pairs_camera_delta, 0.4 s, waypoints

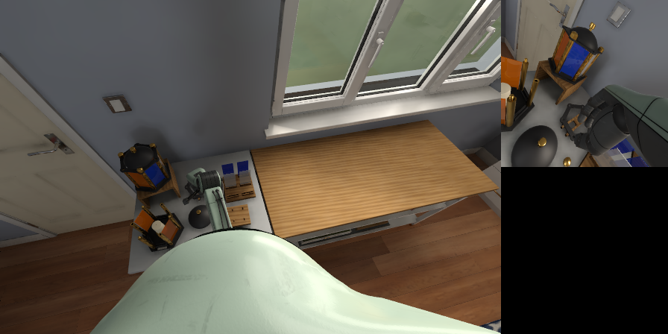R -236 110 940, -2 57 82, -59 -67 45, 22, tips 19 36 149, 31 76 150, 9 77 150, -13 48 80. Base. Camera 1787, 0 -57 -82

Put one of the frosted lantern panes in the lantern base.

position x=+107 y=-90 z=+65 rotation rx=+0.1 ry=+12.6 rz=+15.6 grip=+1 thumb thumb_x=+0 thumb_y=+0 thumb_z=+0 index index_x=+0 index_y=+0 index_z=+0 middle middle_x=+0 middle_y=+0 middle_z=+0 ring ring_x=+0 ring_y=+0 ring_z=-1
